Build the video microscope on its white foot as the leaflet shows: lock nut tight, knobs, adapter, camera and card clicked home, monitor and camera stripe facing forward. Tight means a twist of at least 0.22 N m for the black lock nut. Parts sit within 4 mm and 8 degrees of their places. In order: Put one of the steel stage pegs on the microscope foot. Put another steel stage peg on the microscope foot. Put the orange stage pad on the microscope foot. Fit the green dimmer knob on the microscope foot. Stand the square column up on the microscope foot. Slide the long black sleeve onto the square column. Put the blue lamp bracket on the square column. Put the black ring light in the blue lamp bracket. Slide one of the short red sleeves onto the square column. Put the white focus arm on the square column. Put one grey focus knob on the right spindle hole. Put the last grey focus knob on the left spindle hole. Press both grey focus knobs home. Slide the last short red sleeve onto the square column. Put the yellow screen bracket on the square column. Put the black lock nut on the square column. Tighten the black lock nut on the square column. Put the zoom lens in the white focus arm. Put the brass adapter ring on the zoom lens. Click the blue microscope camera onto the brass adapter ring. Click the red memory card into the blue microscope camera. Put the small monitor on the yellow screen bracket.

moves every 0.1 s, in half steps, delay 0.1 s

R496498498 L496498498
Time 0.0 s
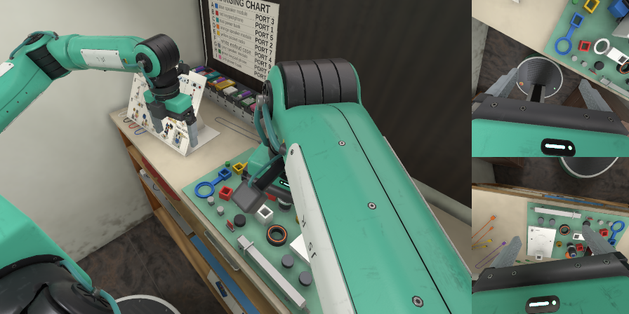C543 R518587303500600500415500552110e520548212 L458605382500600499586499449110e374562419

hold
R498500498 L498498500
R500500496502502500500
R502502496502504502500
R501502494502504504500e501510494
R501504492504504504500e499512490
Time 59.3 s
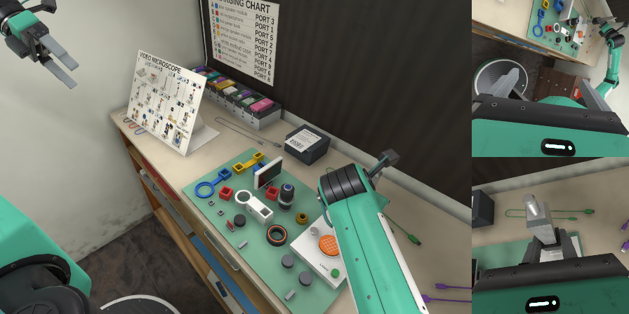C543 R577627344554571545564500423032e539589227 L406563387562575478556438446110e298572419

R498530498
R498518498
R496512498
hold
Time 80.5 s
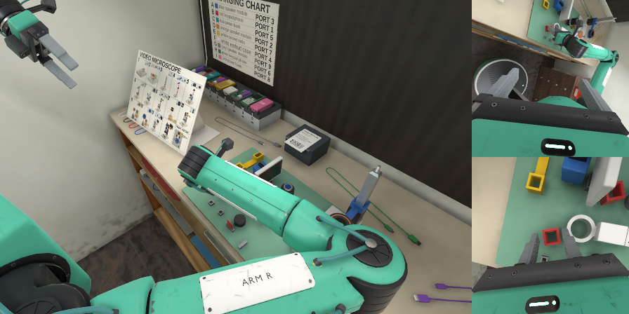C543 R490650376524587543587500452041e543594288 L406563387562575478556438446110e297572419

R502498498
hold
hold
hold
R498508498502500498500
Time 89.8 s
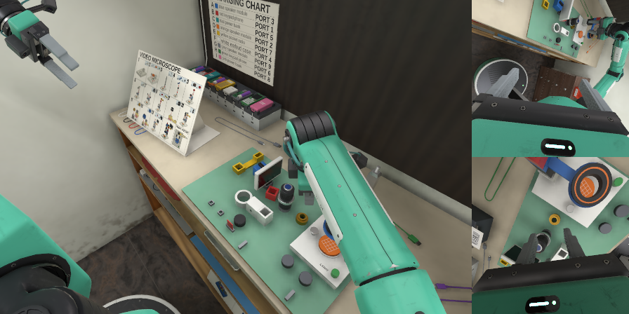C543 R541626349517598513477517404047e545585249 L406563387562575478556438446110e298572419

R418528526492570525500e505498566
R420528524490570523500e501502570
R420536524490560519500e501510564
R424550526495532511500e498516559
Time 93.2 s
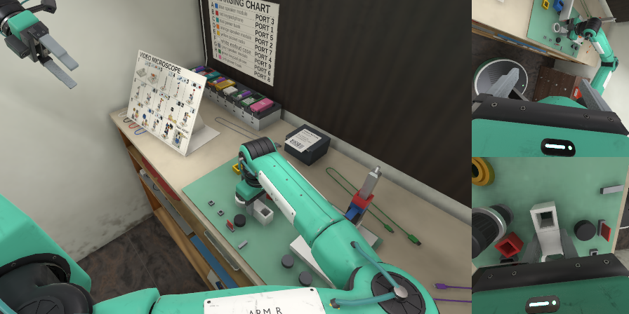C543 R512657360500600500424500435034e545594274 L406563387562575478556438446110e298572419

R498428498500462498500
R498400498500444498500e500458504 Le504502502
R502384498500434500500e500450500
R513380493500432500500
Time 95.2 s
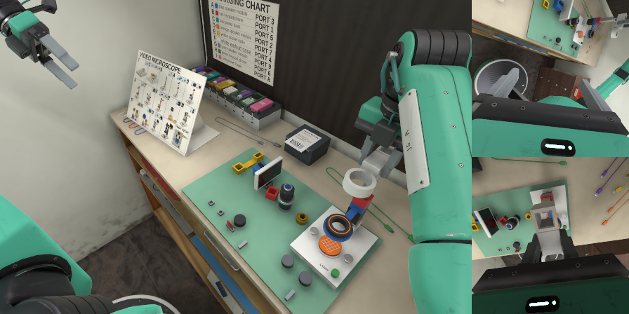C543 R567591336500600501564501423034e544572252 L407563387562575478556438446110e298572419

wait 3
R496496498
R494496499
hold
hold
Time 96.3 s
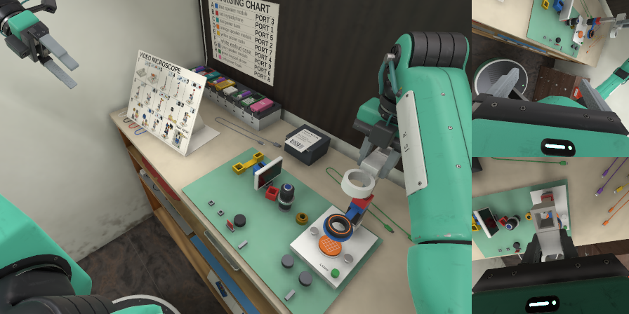C543 R566593336501600501564500423034e544572252 L406563387562575478556438446110e298572419

R498518498
R498520498
R498524498
R498544500
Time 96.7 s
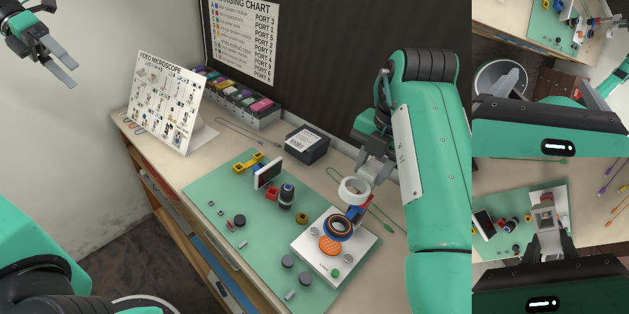C543 R567598336501600501564500423034e544574251 L406563387562575478556438446110e298572419

R498566500
R498566498
R498552498
R498536498
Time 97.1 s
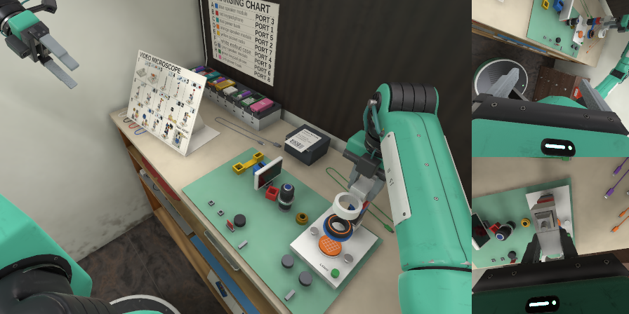C543 R567612336501600501563500423034e544578248 L407563387562575478556438446110e298572419

R496524498
R496514500
R498508498
R498502498
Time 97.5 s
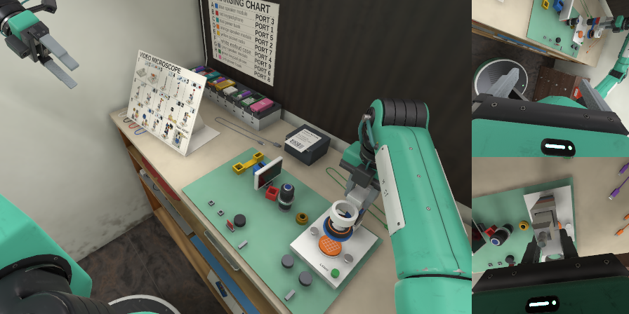C543 R567618337501600501563500423034e544580247 L407563387562575478556438446110e298572419

hold
hold
R496498498500500500514
hold
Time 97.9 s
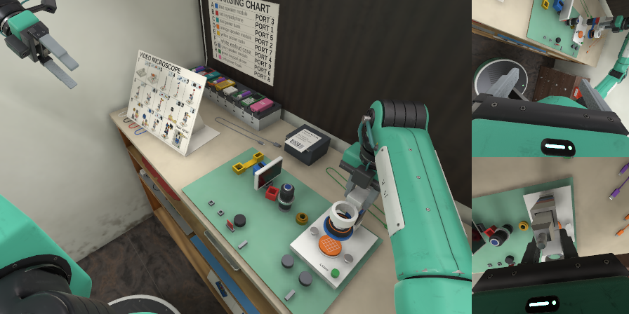C543 R567618336501600501563500423037e544581247 L406563387562575478556438446110e298572419

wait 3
R498496500
R498486500
R498472498
R498464498
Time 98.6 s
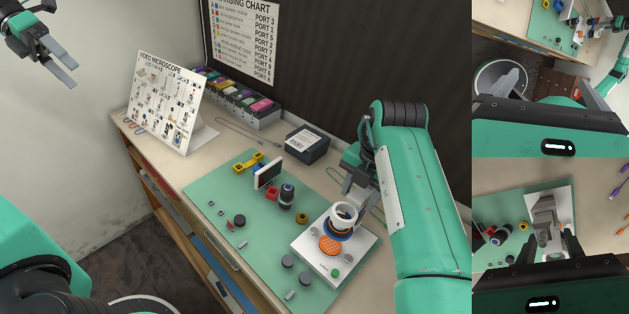C543 R567617337501600501563500423048e544580247 L406563387562575478556438446110e298572419

R498462498e501484512
R486468485e497484492
R464482463e495500470
R446502441504494500496e487516433
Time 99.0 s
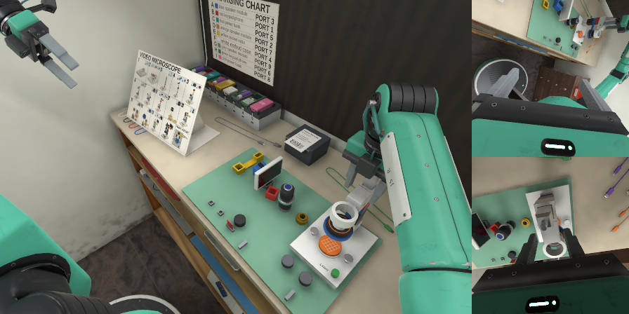C543 R566610335501600501564500423048e544578247 L407563387562575478556438446110e298572419

R430526427514486499500
R424544421528472495500
R424552423541456490500
R429566433549448485500
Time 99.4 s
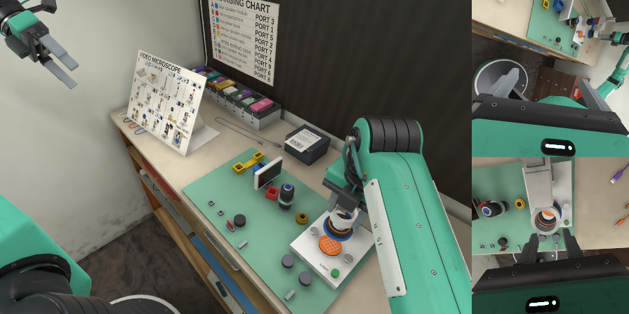C543 R552615321503599512572506431044e538584225 L406563387562575478556438446110e298572419

R441582450552448481500
R457594470552450477500e391542372
R475598489548456473500e408532409
R490588499541464472500e434522444
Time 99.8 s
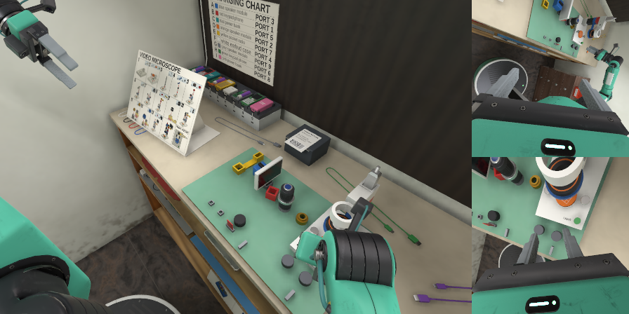C543 R540633310505587549594512468044e516595193 L406563386562575478556438446110e298572419

R496568502532474477500e459516468
R500542500520484484500
R500518498
hold
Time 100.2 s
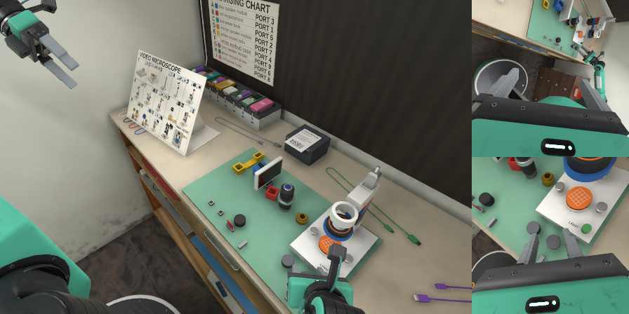C543 R539648310507571570599500490044e506598184 L407563387562575478556438446110e298572419

hold
R498506500
R500514500
R500514498
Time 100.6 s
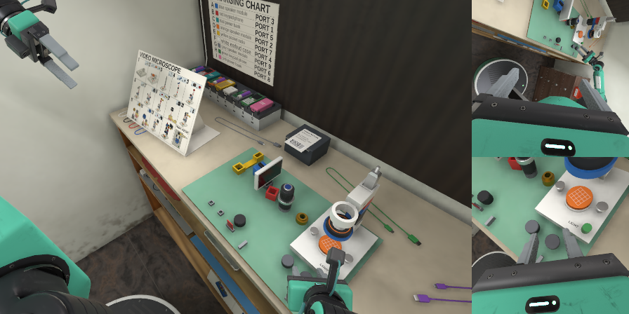C543 R538650310507571570600500490044e505598184 L406563387562575478556438446110e298572419

R498512498
R498514498
R498516498
R498510498
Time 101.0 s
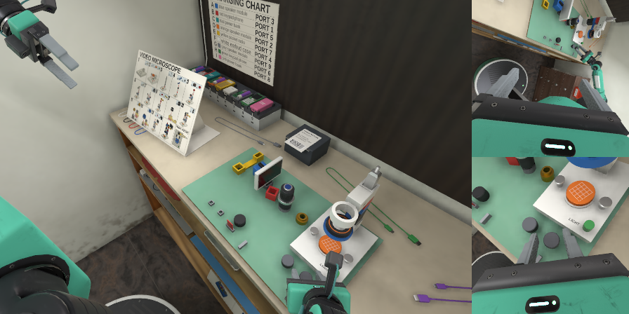C543 R539653310507571570600500490044e506598185 L406563387562575478556438446110e298572419

R500504500500500500460
R500500500500500500460
R498498498500500500468
hold
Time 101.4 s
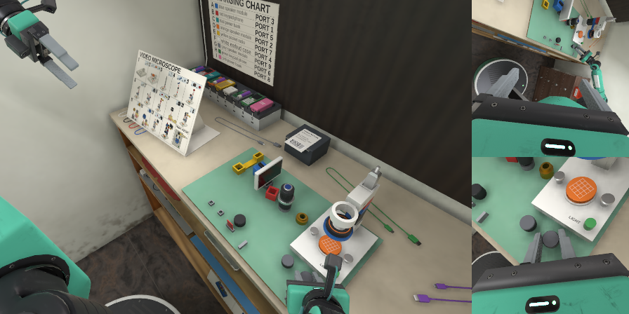C543 R539655310507571570600500490029e507597185 L406563387562575478556438446110e298572419

hold
hold
R498496500
R498482500
R500464498502502502500
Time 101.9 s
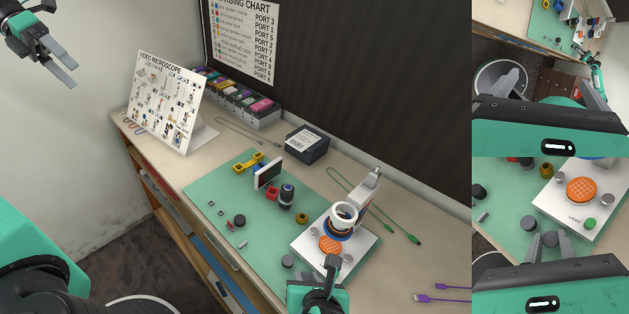C543 R539655310507571570600500490028e507597185 L406563387562575478556438446110e298572419

R510456495509512513500e485514491
R524452496517524526500e483520490
R541452492522534538500e483520490
R559452488527540546500e485522493
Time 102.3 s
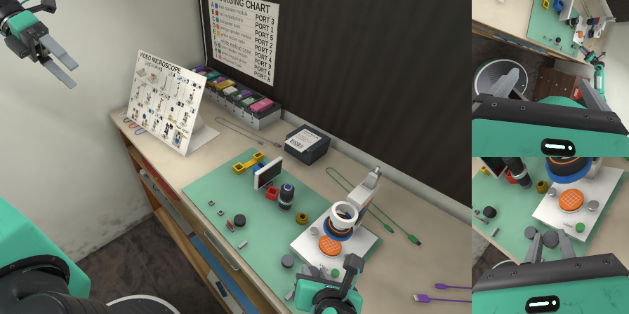C543 R543645310506566575596516478028e504600183 L406563387562575478556438446110e298572419

R567454487527538550500e492526499
R569456489528536553500
R568454499530534555500
R566452513530532555500e524512520
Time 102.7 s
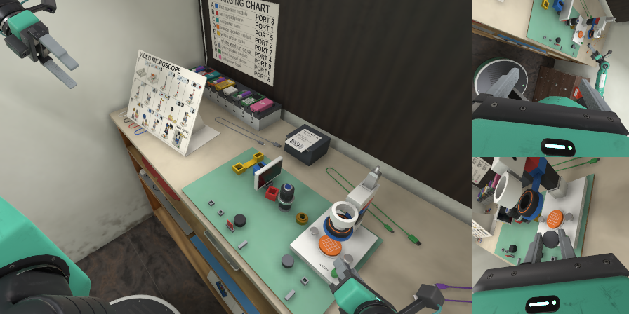C543 R558635307506551586572557461028e502605183 L406563387562575478556438446110e298572419

R561452528528530557500e535504527
R552452541528526559500e544500536
R544454554528524561500e546494538
R536456559528522559500e546490540
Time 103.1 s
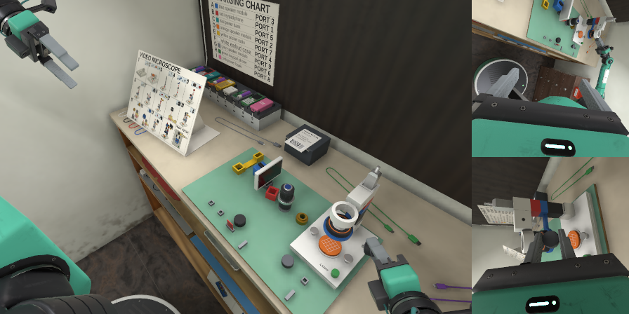C543 R571625314507533594529589466028e509606188 L407563387562575478556438446110e298572419

R526462556523516552500e540490536
R513470549521512544500
R502478536515508533500
R494488523510504521500
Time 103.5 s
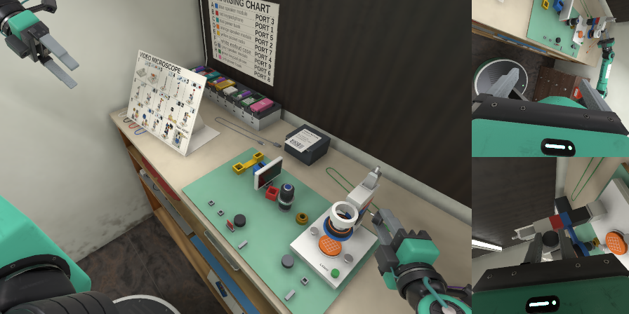C543 R576618327507519598490598482028e518604196 L407563387562575478556438446110e298572419

R491492511505502512500
R494496503
hold
hold
R494498503
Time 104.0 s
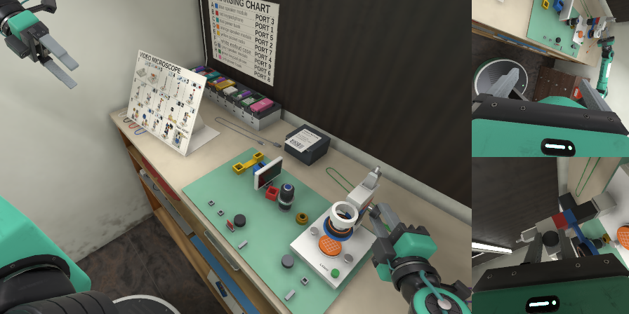C543 R576617329508516598482597485028e519603198 L406563387562575478556438446110e298572419

R492498505
R492498505
R490498505
R490496505
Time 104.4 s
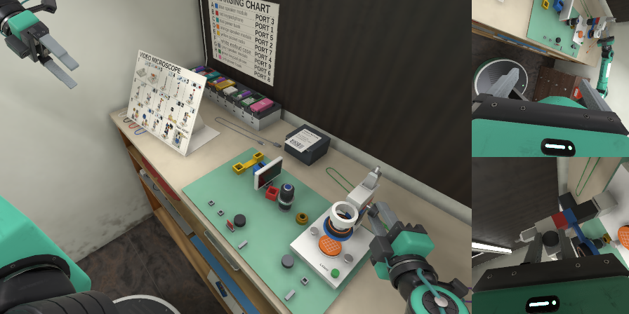C543 R575617330508516598482597485028e520603198 L407563387562575478556438446110e298572419

R490496505
R489498509
R489498511
R489496509
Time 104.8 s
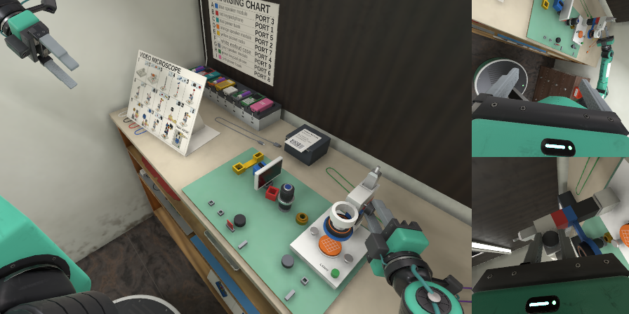C543 R573617331508516598482597485028e520603199 L407563387562575478556438446110e298572419

R492498505
R494498503
hold
hold
R494498503500500500516
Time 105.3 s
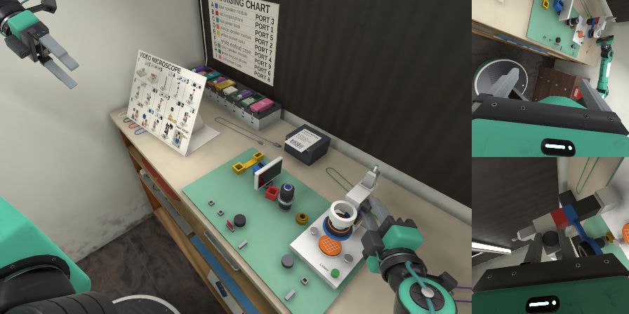C543 R573617333508516598482597486028e520602199 L407563386562575478556438446110e298572419

hold
hold
hold
R498496496
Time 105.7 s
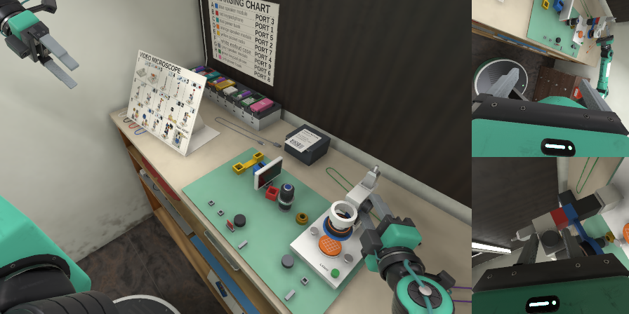C543 R572617333508516598482597485044e521602199 L406563387562575478556438446110e298572419

R497496494
R497496486
R495494472
R492494463497494488500
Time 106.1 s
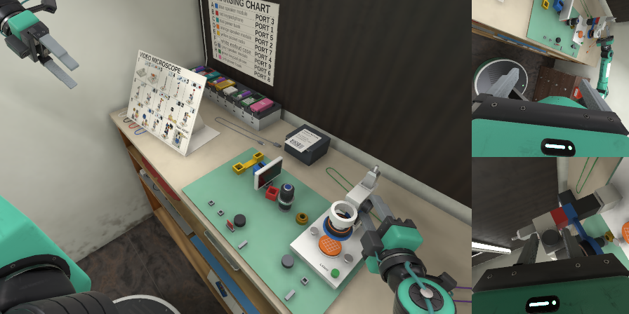C543 R572617332508516598482597485044e520602198 L407563387562575478556438446110e298572419

R484500459489486473500e478512478
R474510458484478457500
R461520456480470446500
R453528455480464440500
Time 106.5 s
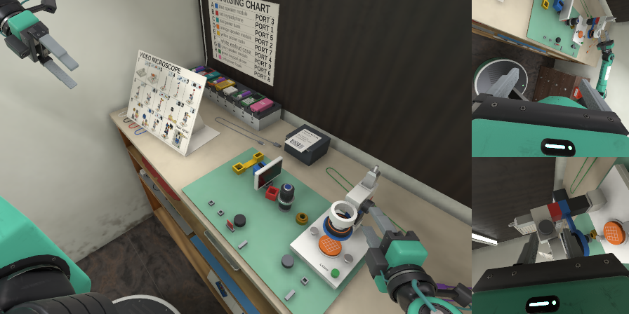C543 R569618323502523597503597477044e515605193 L406563387562575478556438446110e298572419

R449532457482460438500e478514484
R446536463484456439500e483514488
R443536472486454443500e489512493
R440538482488452445500e496508498
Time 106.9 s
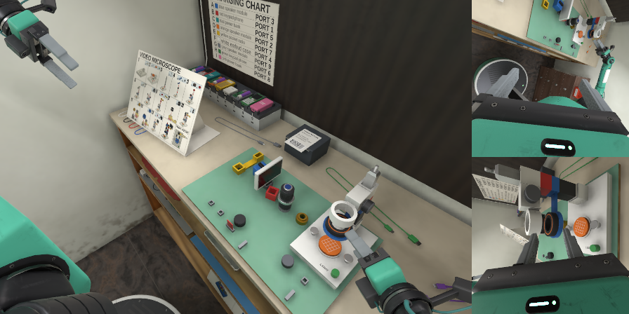C543 R558625314488539591553580473044e509608189 L406563387562575478556438446110e298572419

R439536494490450445500e504500504
R438536504493446446500e518494514
R441534514495444450500e529490523
R444532522497444454500
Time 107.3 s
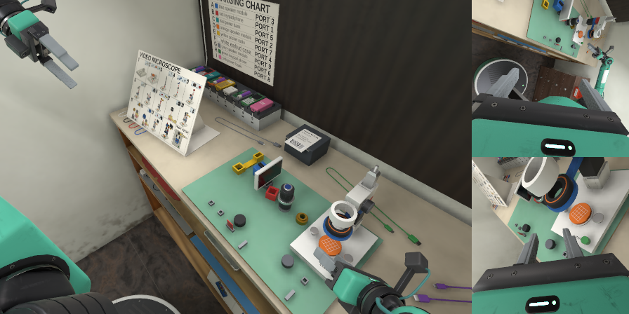C543 R545634312474554580588548496044e510608190 L406563387562575478556438446110e298572419

R444532526499440454500
R448534525502440458500
R456534521504442463500
R465532514505450471500e538462536
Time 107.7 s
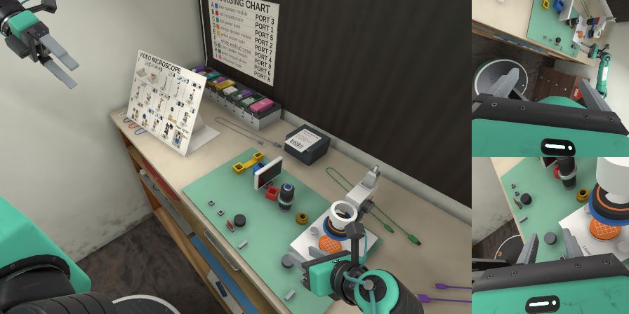C543 R534642318462566565592516537044e518603197 L407563387562575478556438446110e298572419

R477528508504462479500e531460531
R488520503503476488500
R494508501
hold
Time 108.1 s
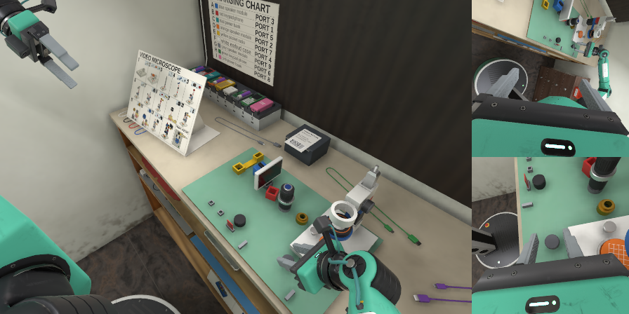C543 R529649321456571555578500563044e524596203 L406563387562575478556438446110e298572419

R498496498500500500500
hold
R498502498
R498512498
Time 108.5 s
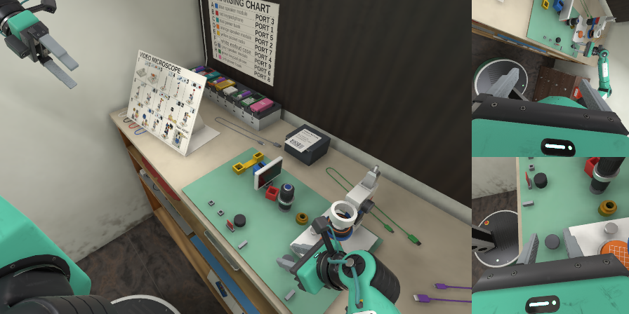C543 R528649321455571555577500564044e525596203 L406563387562575478556438446110e298572419

R498516500
R500512500
R500512498
R498514498
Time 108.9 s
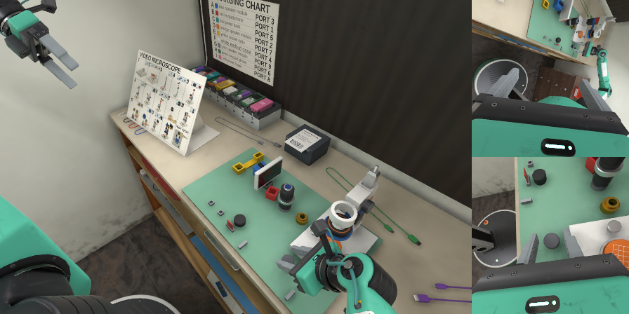C543 R529652321455571555577500564044e525596204 L406563387562575478556438446110e298572419

R498514498
R498508500
R498502500500500500460e507488507
R498498500500500500460
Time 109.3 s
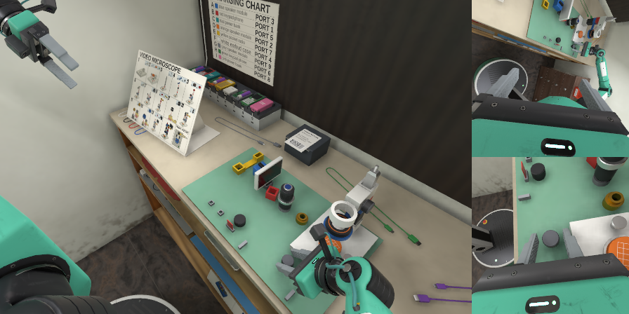C543 R529655320455571554577500564044e526595204 L406563387562575478556438446110e298572419

R498498498500500500468
R498498498
hold
hold
R498488500
